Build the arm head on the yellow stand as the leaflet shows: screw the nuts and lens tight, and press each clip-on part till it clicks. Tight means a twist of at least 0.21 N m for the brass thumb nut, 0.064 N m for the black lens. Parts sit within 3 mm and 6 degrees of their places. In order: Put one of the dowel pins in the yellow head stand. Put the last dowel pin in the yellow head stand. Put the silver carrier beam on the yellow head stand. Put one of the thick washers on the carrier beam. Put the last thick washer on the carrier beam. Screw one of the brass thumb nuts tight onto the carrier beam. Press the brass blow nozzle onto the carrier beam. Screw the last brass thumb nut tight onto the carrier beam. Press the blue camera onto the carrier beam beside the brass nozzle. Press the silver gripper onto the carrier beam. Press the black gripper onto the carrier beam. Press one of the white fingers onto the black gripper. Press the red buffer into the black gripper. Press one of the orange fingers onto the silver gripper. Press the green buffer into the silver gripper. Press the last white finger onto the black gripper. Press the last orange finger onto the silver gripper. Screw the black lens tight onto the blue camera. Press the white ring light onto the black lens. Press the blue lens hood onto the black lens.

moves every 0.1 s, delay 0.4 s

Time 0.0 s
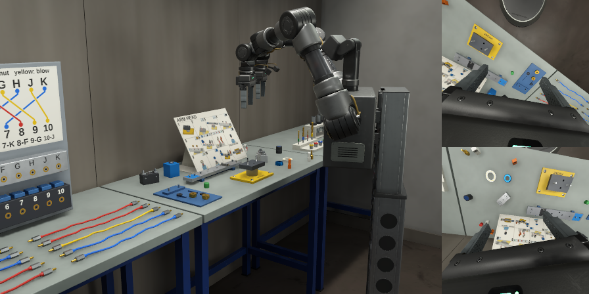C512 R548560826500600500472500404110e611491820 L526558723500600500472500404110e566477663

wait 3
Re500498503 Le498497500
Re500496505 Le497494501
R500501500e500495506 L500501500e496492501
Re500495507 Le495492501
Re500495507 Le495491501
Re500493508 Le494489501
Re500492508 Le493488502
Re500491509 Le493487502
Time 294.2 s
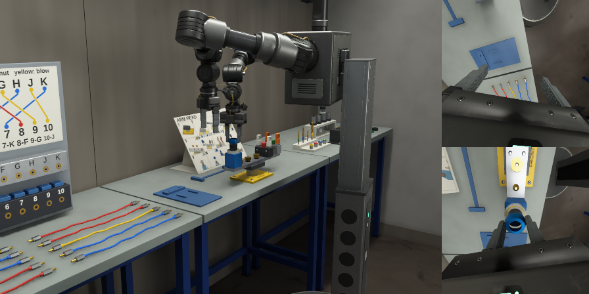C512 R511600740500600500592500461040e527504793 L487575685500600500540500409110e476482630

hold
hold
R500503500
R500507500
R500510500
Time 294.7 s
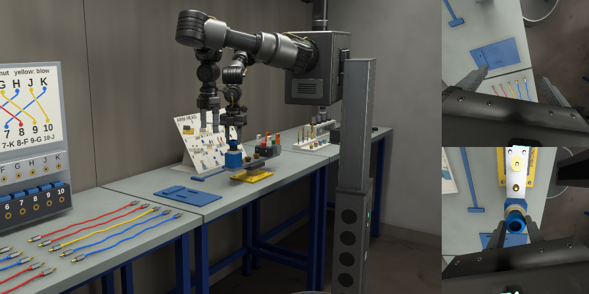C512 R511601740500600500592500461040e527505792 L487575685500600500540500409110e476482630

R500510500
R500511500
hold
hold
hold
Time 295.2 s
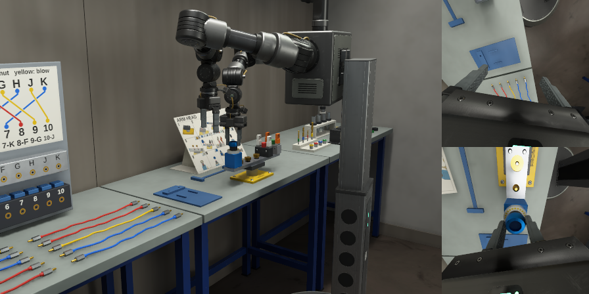C512 R511603740499600500592500461041e527507792 L488575685500600500540500409110e476482630

hold
R500504500
R500501500500501500513
R500500500
hold
hold
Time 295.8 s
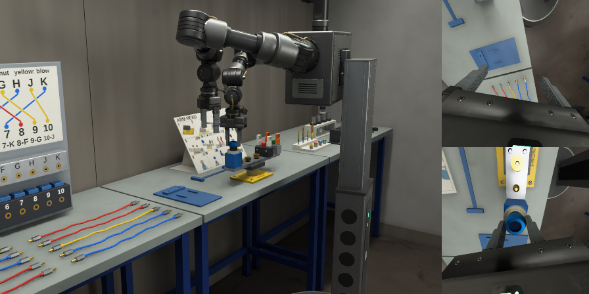C512 R511604740500600500592500461040e527507792 L487575685500600500540500409110e476482630

R501499500
R501494500
R500488500
R499485500
R500485500e500485501
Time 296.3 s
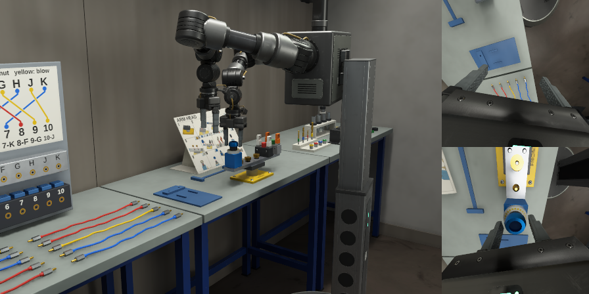C512 R511604740500600500592500460053e527507792 L487575685500600500540500409110e476482630

R501491500
R500497500
hold
hold
R500500500500500500468
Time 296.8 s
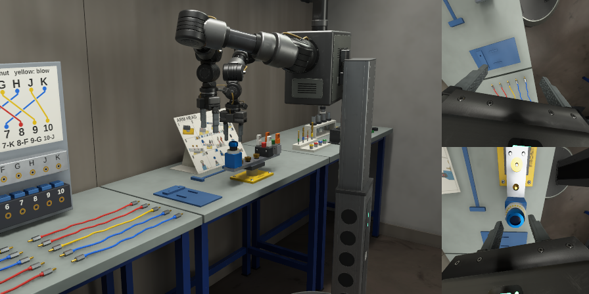C512 R511597740500600500592500460053e527501793 L487575685500600500540500409110e476482630

hold
hold
hold
hold
hold
hold
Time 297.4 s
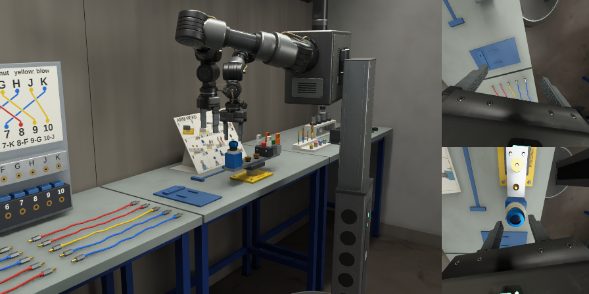C512 R511597740500600500592500460045e527502793 L487575685500600500540500409110e476482630

R501504500
R501507500
hold
hold
R500505501
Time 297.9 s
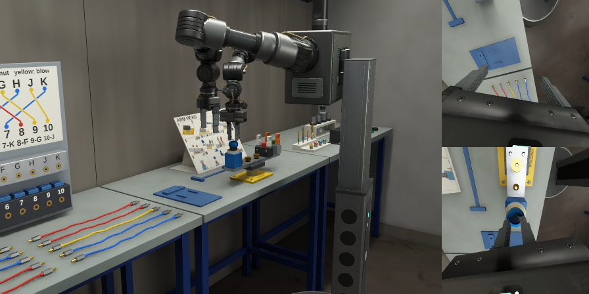C512 R511598740500600500592500460021e527502792 L487575685500600500540500409110e476482630

R499507501
R499510501
R499511501
R499512501
R499511501
R500507501
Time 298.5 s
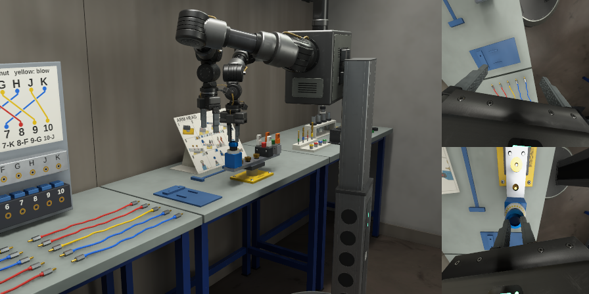C512 R511599740500600500592500460021e527503792 L487575685500600500540500409110e476482630

R500504501
R500503501
hold
hold
R500499501
R499496501
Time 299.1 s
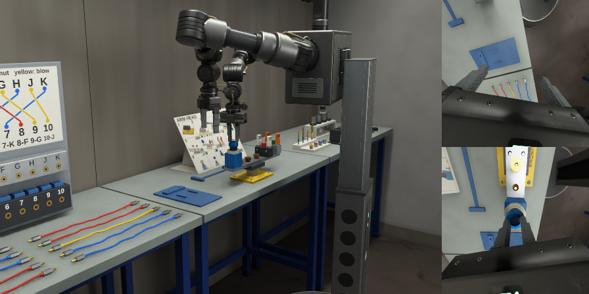C512 R511599740500600500592500460021e527503793 L487575685500600500540500409110e476482630

R499490500
R501485502
R505476509
R509469518500500500540e507472521
R513467527500500500540e511462524
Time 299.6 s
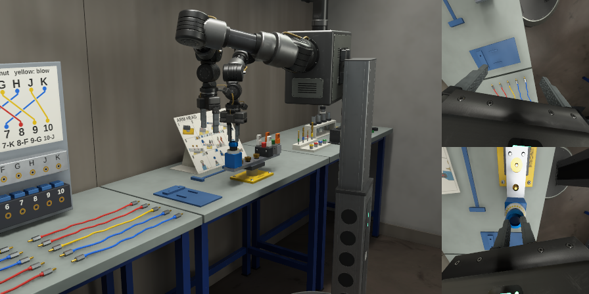C512 R511598740500600500592500460021e527502793 L487575685500600500540500409110e476482630

R516468533500500500540e515462530
R518469537500500499540e518468536
R519472538500500499540e521474540
R517475536500500499540
R515477532500500499540
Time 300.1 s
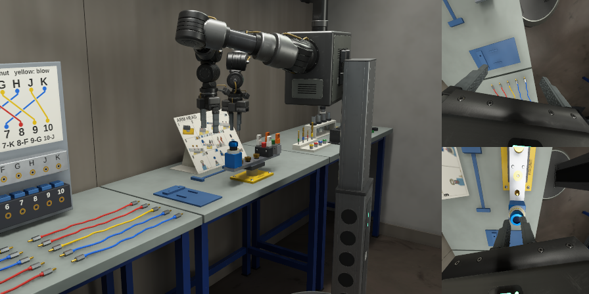C512 R516582750499600500592501460035e531486804 L487575685500600500540500409110e476482630

R511483523500500500531
R507489515
R503495507
hold
R500500500
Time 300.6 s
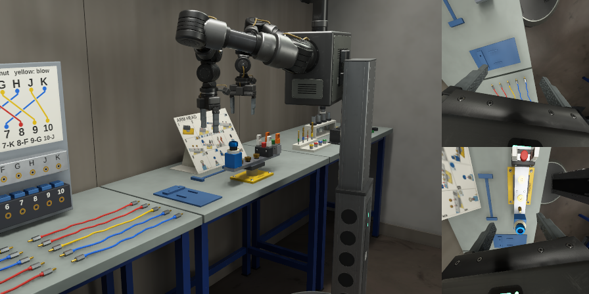C512 R524570767500600500592500460100e542476821 L487575685500600500540500409110e476482630

hold
hold
hold
hold
hold
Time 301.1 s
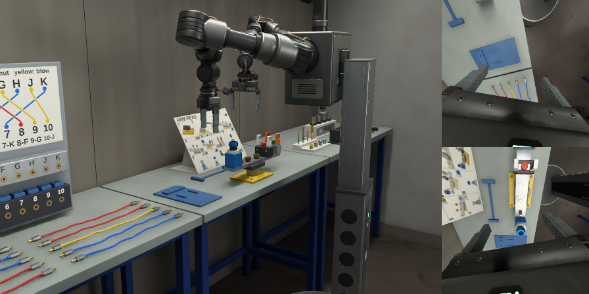C512 R525568769500600500592500460110e544475823 L487575685500600500540500409110e476482630

hold
hold
hold
hold
hold
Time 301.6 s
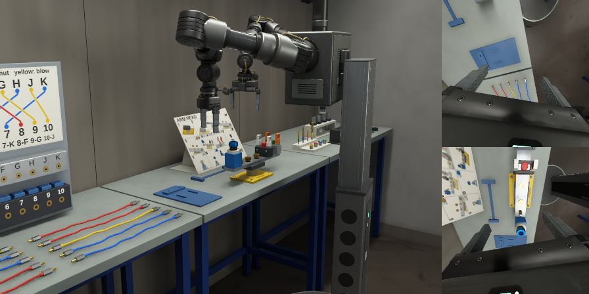C512 R525568770500600500592500460110e543475823 L487575685500600500540500409110e476482630

hold
hold
hold
hold
hold
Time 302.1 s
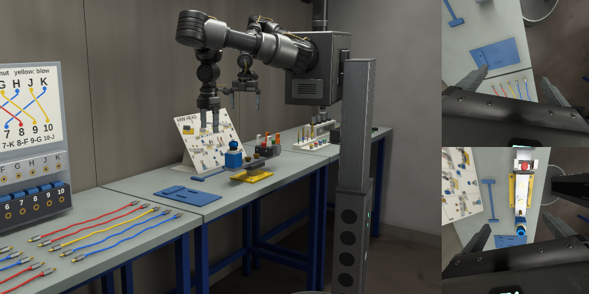C512 R525568770500600500592500460110e543475823 L487575685500600500540500409110e476482630

done
